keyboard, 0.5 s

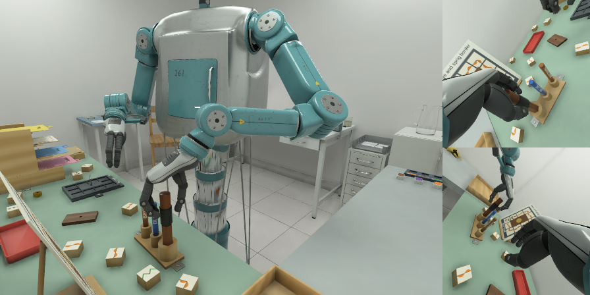R -298 245 665, 0 93 -36, 27 -34 -90, 28, tips 15 25 125, 21 68 125, 4 69 125. L -118 287 490, 1 100 -1, 92 0 39, 32, tips 16 -23 124, 24 -70 126, 7 -71 126. Base. Camera 417, 0 28 96, 100 -1 0

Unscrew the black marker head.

R> x1 L> s1 e55
